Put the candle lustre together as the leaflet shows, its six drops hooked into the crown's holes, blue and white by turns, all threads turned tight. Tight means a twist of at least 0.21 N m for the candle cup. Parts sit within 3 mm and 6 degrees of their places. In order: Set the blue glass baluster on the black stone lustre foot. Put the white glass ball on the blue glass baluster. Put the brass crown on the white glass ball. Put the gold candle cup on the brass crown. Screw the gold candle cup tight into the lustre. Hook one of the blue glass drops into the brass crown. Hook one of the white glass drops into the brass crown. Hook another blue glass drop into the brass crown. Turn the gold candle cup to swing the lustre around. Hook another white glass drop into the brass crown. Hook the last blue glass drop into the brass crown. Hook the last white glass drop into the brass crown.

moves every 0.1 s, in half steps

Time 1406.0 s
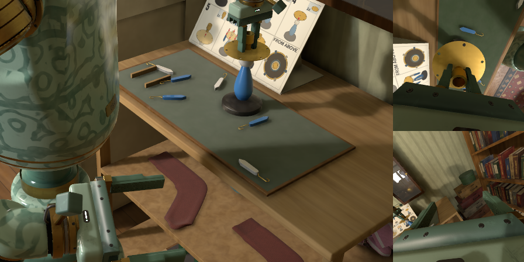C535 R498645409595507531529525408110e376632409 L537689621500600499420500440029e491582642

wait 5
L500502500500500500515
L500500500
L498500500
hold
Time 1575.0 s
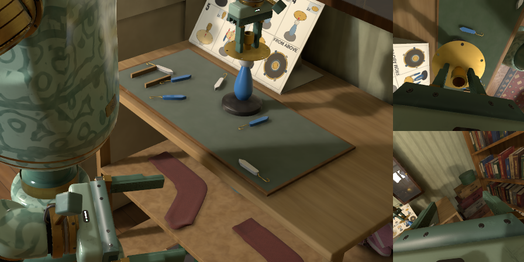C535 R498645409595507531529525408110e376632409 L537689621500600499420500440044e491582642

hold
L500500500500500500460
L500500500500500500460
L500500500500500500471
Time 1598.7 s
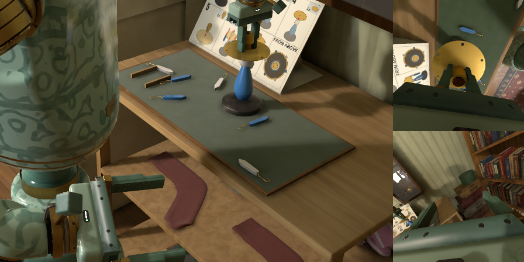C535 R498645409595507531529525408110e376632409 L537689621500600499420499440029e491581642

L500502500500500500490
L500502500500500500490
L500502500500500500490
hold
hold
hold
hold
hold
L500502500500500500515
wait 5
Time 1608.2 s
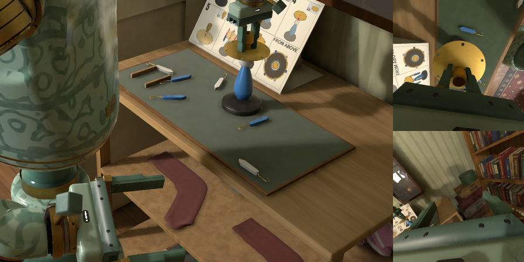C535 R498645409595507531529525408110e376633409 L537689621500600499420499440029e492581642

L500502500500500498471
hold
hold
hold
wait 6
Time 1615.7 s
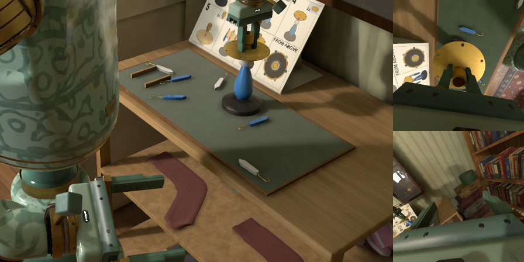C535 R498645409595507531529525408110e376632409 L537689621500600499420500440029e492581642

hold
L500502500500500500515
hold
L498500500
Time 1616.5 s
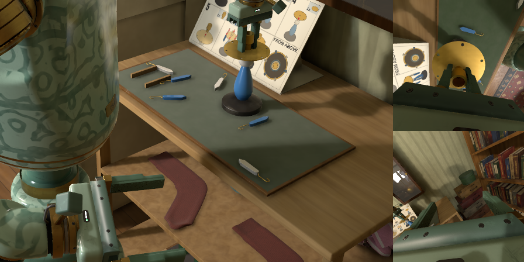C535 R498645409595507531529525408110e376632409 L537689621500600499420500440029e492581642

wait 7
L500502500
hold
hold
L500502500498500498515
hold
L500500502500500500500
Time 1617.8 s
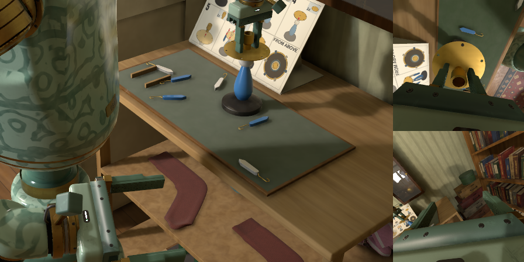C535 R498645409595507531529525408110e376632409 L537689621501600499420500440044e491581642

hold
L500500500500500500460
L498500500500500500460
L498500500500500500468
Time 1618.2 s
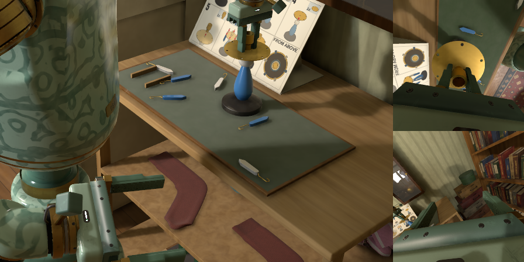C535 R498645409595507531529525408110e376632409 L537689621500600499420500440029e491581642

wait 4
L500502500
hold
hold
L500502502500500500515
Le495504505
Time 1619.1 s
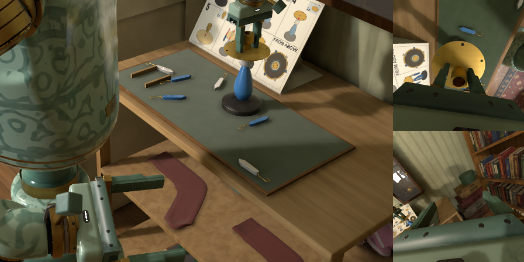C535 R498645409595507531529525408110e376632409 L537689622500600499420500440044e491581642

hold
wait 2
L500500500500500500460
L498500500500500500460
L498500500500500500460
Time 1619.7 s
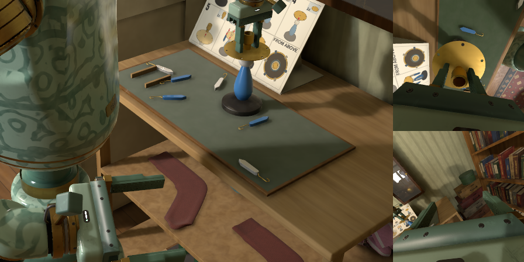C535 R498645409595507531529525408110e376632409 L537689622500600499420500440044e491582643

hold
L500500498500500500465
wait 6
L500502500
hold
hold
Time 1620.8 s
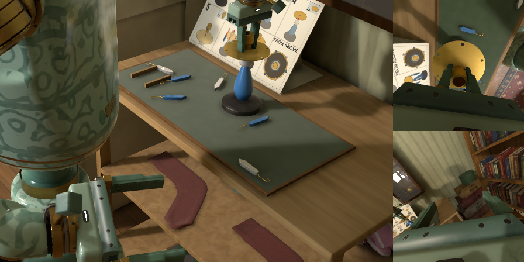C535 R498645409595507531529525408110e376632409 L537689622500600499420500440029e491582643

L500502500500500500515
L500500500
hold
L500500500
L500500500500500500460
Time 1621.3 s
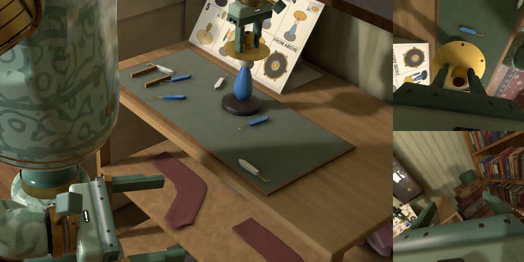C535 R498645409595507531529525408110e376632409 L537689621500600499420500440044e491582642

L500500500500500500460
L500500500500500500468
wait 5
L500502500
hold
hold
L500502500500500500515
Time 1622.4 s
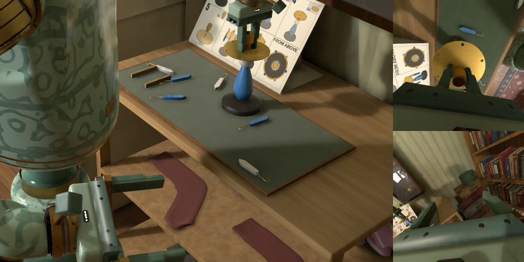C535 R498645409595507531529525408110e376632409 L537689621500600499420500440029e491582642

L500500500
hold
hold
L498500500500500500460
L498500500500500500460
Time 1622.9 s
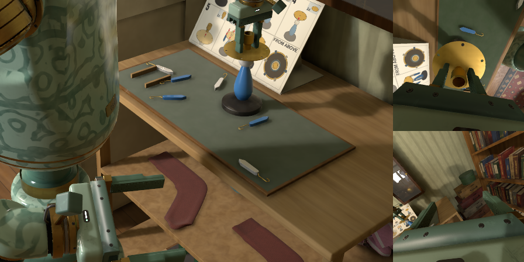C535 R498645409595507531529525408110e376632409 L537689621500600499420500440044e491582642

L500500500500500500460
hold
L500500500500500500470
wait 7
L500502500
hold
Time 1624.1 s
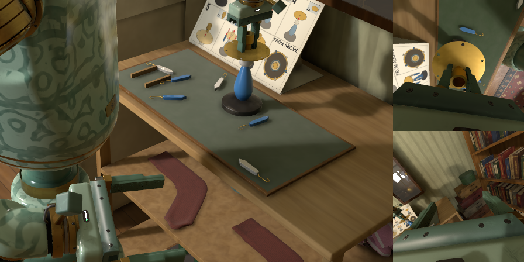C535 R498645409595507531529525408110e376632409 L537689621500600499420500440029e491582642

hold
L500502500500500500515
hold
L498500500
hold
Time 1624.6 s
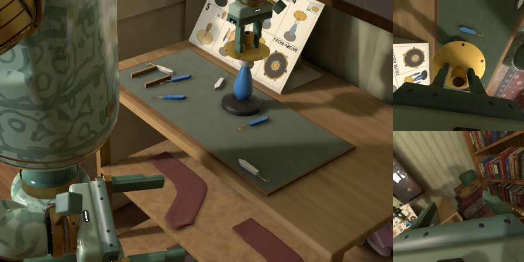C535 R498645409595507531529525408110e376632409 L537689621500600499420500440044e491582642

hold
hold
L500500502500500500460
L500500502500500500460
L500500500500500500461
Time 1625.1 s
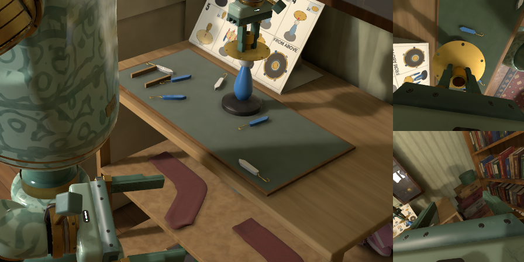C535 R498645409595507531529525408110e376632409 L537689621500600499420500440029e491582642

hold
hold
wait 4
L500502500500500500515
L500500500
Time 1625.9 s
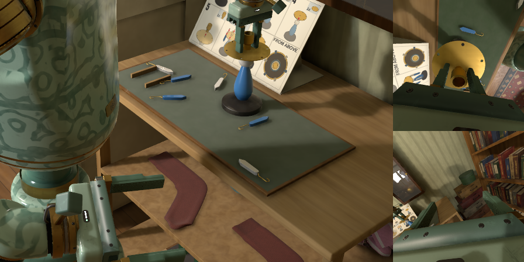C535 R498645409595507531529525408110e376632409 L537689621500600499420500440044e491582642

hold
hold
L500500500500500500460
L500500500500500500460
L500500500500500500467
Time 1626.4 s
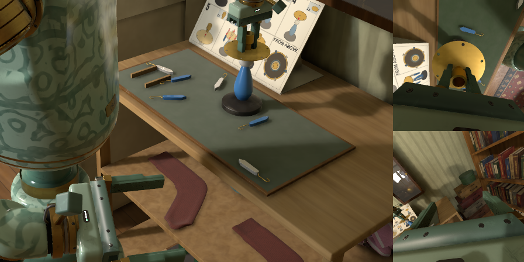C535 R498645409595507531529525408110e376632409 L537689621500600499420500440029e491582642

hold
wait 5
L500502500500500500515
L500500500
hold
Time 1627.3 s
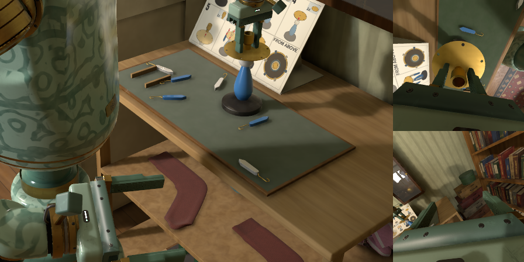C535 R498645409595507531529525408110e376632409 L537689621500600499420500440044e491582642

hold
L500500500500500500460
L500500500500500500460
L500500502500500500471
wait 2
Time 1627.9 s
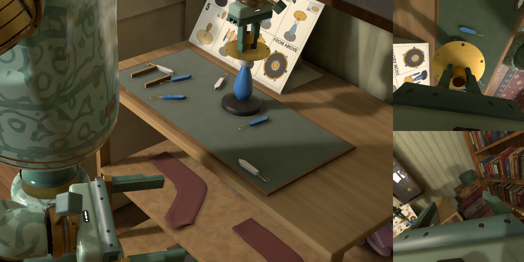C535 R498645409595507531529525408110e376632409 L537689621500600499420500440029e491582642

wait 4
L500500500500500500515
hold
hold
hold
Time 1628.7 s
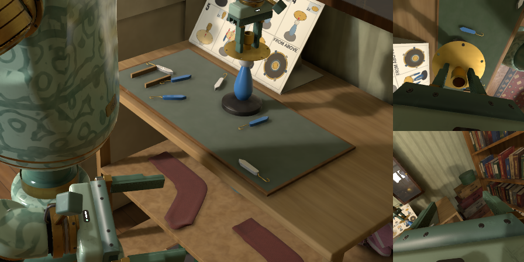C535 R498645409595507531529525408110e376632409 L537689621500600499420500440044e492582642

L498500500500500500460
L498500500500500500460
L500500500498500500470
hold
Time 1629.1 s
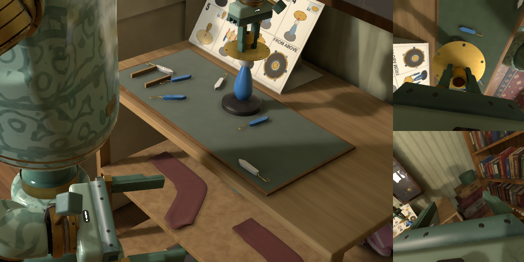C535 R498645409595507531529525408110e376632409 L537689621500600499420499440029e491582642

hold
L500500502500500500500
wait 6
L500502500
hold
hold
L500502502500500500515
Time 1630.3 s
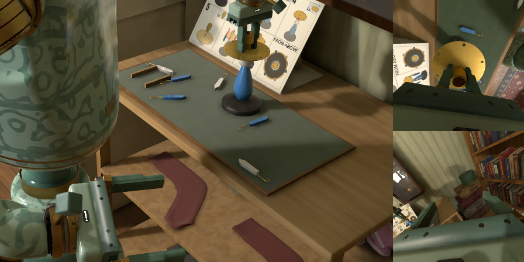C535 R498645409595507531529525408110e376632409 L537689621500600499420500440029e491582642

hold
L498500500
hold
hold
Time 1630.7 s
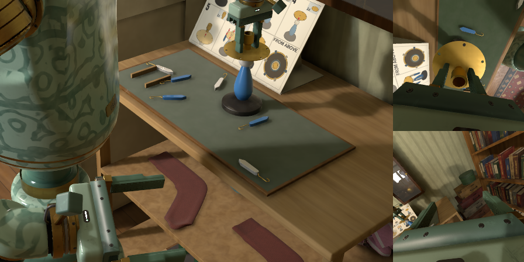C535 R498645409595507531529525408110e376632409 L537689621500600499420500440044e491582642

hold
L500500500500500500460
L500500500500500500460
L500500500500500500471
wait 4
L500502500
hold
hold
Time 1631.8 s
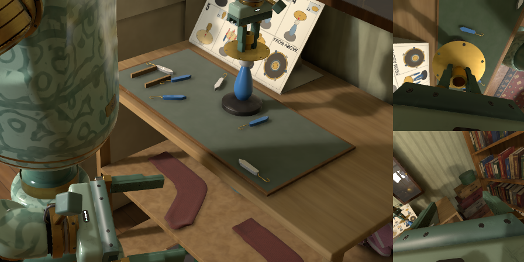C535 R498645409595507531529525408110e376632409 L537689621500600499420500440029e491582642

L500502500500500500515
hold
L500500500
hold
hold
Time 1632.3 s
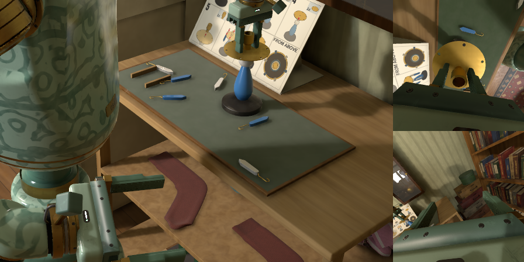C535 R498645409595507531529525408110e376632409 L537689621500600499420500440044e491582642

L500500500500500500460
L500500500500500500460
L500500500500500500467
hold
hold
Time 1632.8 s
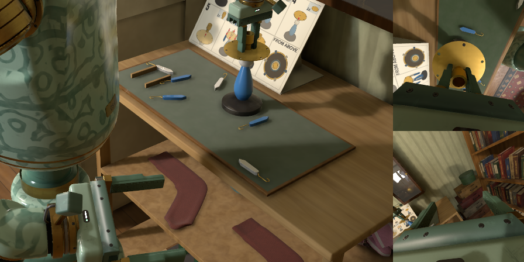C535 R498645409595507531529525408110e376632409 L537689621500600499420500440029e491582642

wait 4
L500502500500500500515
L500500500
hold
hold
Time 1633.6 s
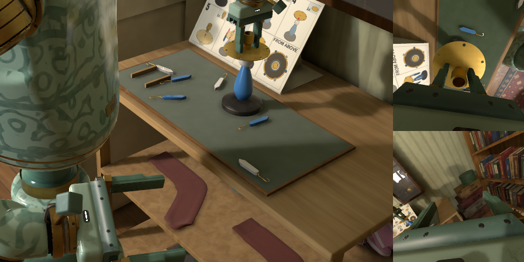C535 R498645409595507531529525408110e376632409 L537689621500600499420500440044e491582642

L498500500500500500460
L498500500500500500460
L500500500500500500470
hold
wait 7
